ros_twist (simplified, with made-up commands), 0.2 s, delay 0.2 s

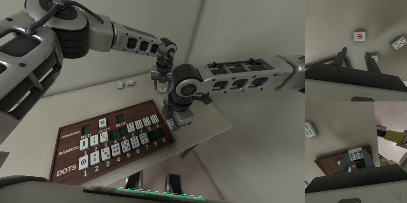R 315 -56 79, 0 -1 -100, -91 -42 0, 39. L 523 -10 70, 7 0 -100, -8 -100 0, 56. Base. Head 5 50. Camera 117 7 441, 64 5 -77, 9 -100 0

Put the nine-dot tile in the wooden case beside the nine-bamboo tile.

right_twist: {linear: {x: -0.025, y: 0.061, z: -0.039}, angular: {x: -0.03, y: 0.04, z: 0.07}}
right_gripper: {position: 0.030}
left_twist: {linear: {x: 0.059, y: -0.009, z: -0.042}, angular: {x: 0.00, y: -0.04, z: 0.45}}
left_gripper: {position: 0.056}
cmd_vel: {linear: {x: 0.000, y: 0.000}, angular: {z: 0.00}}
head: {pan: 0.00, tilt: 0.00}
